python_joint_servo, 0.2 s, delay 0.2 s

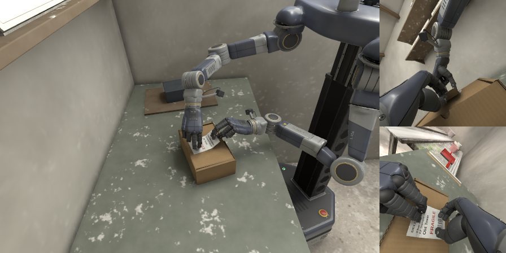R joints 18 78 -78 63 88 -60 -31, 604 2 951, 7 -3 -100, 36 93 0, 24, tips 15 27 125, 24 66 126, 6 66 125, -10 40 66, -21 39 60. L joints 39 30 -104 99 -69 -64 93, 528 7 954, 86 -7 -50, -50 2 -87, 0, tips 15 -43 123, 23 -53 125, 6 -53 125, -11 -43 56, -22 -42 51. Torso joints 574. Base. Camera 800 626 1575, -21 -74 -64, -94 34 -9
right.servo_j([0.317, 1.367, -1.366, 1.092, 1.543, -1.049, -0.541])
right.gripper.move(0.024)
right.move_thumb(0.015, 0.027, 0.125)
right.move_index(0.024, 0.066, 0.126)
right.move_middle(0.006, 0.066, 0.125)
right.move_ring(-0.010, 0.040, 0.066)
right.move_little(-0.021, 0.039, 0.060)
left.servo_j([0.675, 0.517, -1.812, 1.730, -1.201, -1.110, 1.625])
left.gripper.move(0.000)
left.move_thumb(0.015, -0.043, 0.123)
left.move_index(0.023, -0.053, 0.125)
left.move_middle(0.006, -0.053, 0.125)
left.move_ring(-0.011, -0.043, 0.056)
left.move_little(-0.022, -0.042, 0.051)
torso.move(0.574)
base.move(0.000, 0.000, 0.000)

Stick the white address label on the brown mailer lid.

right.servo_j([0.313, 1.344, -1.373, 1.091, 1.527, -1.030, -0.542])
right.move_thumb(0.015, 0.028, 0.124)
right.move_index(0.024, 0.067, 0.126)
left.servo_j([0.674, 0.518, -1.809, 1.730, -1.198, -1.108, 1.624])
left.move_thumb(0.015, -0.052, 0.119)
left.move_index(0.021, -0.045, 0.122)
left.move_middle(0.005, -0.046, 0.121)
left.move_little(-0.021, -0.041, 0.052)
